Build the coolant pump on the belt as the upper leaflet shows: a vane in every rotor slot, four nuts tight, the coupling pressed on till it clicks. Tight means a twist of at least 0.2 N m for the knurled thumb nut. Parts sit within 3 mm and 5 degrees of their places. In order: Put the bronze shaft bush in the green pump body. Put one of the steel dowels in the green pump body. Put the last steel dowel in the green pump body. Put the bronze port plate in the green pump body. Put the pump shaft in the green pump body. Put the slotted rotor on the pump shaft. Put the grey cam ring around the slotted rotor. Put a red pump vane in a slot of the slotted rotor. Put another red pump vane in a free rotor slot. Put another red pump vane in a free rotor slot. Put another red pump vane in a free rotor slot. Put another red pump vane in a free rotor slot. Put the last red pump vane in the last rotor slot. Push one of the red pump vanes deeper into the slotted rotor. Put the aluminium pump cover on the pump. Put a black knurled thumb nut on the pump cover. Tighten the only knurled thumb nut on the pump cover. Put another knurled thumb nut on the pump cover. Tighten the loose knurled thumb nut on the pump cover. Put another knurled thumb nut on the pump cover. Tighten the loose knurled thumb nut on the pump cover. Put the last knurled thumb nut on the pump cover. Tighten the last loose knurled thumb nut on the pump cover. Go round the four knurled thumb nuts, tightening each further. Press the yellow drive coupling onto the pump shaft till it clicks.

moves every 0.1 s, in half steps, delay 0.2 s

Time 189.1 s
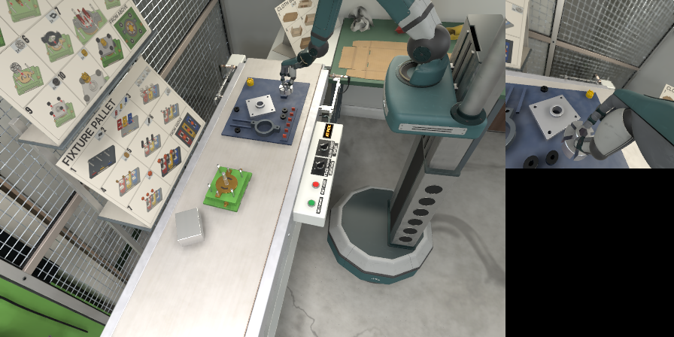C552 R500732533479596483438500579009t518529624i517561625m507545562e556599506

R439488400500474502500
R440496398498474501500
R441498400498476500500
R439498400498476500500
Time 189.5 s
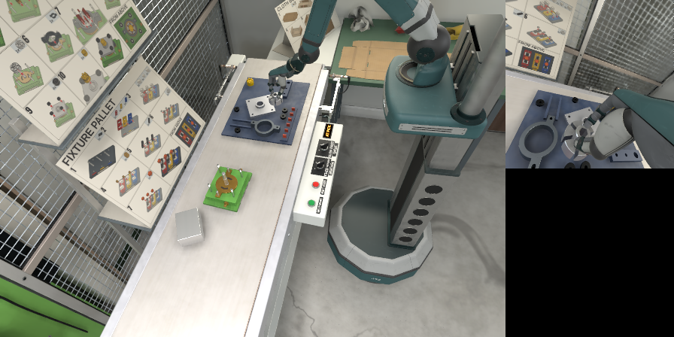C552 R488729513482596480425500566009t518529624i517561625m507545562e551598496

R440498398500476502500
R440498398500476502500
R442498398500478500500
R441496400500478500500
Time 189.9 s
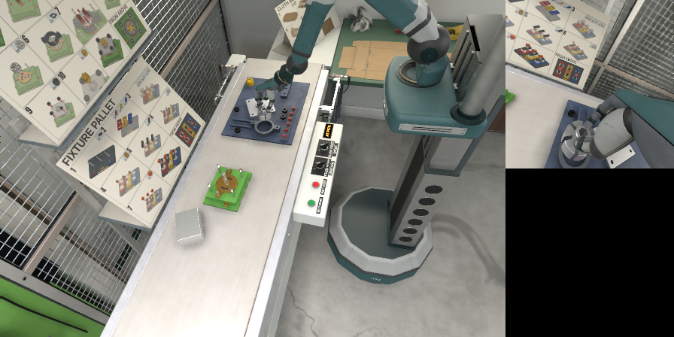C552 R476730493486596477414500552009t518529624i517561625m507545562e546600486

R441496400500480502500
R443498400500480502500
R441498400500480502500
R443498400500482500500
